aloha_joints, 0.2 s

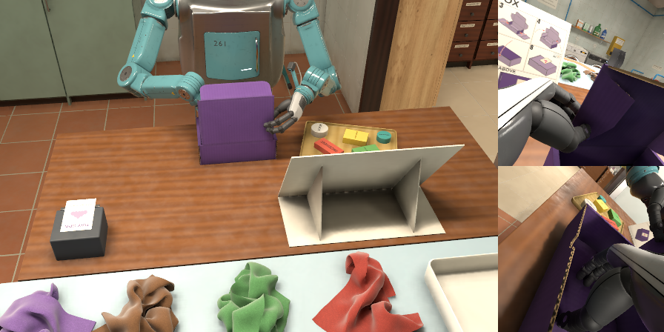R joints 60 21 -50 92 69 -77 -28, 508 -28 857, 1 0 -100, 17 98 0, 56, tips 15 10 125, 21 81 125, 3 81 125. L joints 35 20 -14 108 48 -56 56, 590 91 969, 16 -89 -43, -99 -17 -4, 0, tips 15 -45 120, 21 -59 123, 4 -61 124. Torso joints 247. Base. Camera 1879 -31 1866, -77 4 -63, 5 100 0
[0.606, 0.347, -0.250, 1.888, 0.844, -0.979, 0.979, 0.00, 0.015, -0.045, 0.120, 0.021, -0.059, 0.123, 0.004, -0.061, 0.124, 1.054, 0.370, -0.873, 1.614, 1.203, -1.339, -0.492, 0.58, 0.015, 0.010, 0.125, 0.021, 0.081, 0.125, 0.003, 0.081, 0.125, 0.247, 0.000, 0.000, 0.000]

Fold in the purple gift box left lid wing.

[0.610, 0.341, -0.260, 1.882, 0.849, -0.977, 0.975, 0.00, 0.016, -0.050, 0.118, 0.021, -0.052, 0.121, 0.004, -0.057, 0.123, 1.036, 0.371, -0.880, 1.598, 1.206, -1.327, -0.514, 0.43, 0.014, 0.020, 0.124, 0.021, 0.081, 0.125, 0.004, 0.085, 0.126, 0.246, 0.000, 0.000, 0.000]
